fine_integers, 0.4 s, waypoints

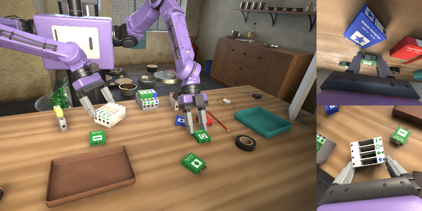R 478 110 41, 38 43 -82, 75 -66 0, 89. L 630 429 18, 55 7 -83, -13 99 -1, 44. Camera 1096 146 382, -85 25 -47, 24 97 7
47816,11043,4083,-25304,-11486,-7975,8949,62966,42916,1801,-1657,25479,428,4382

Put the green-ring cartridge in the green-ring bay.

47783,10998,4015,-25273,-11477,-8004,7800,62954,42004,7200,-1631,25461,538,3000
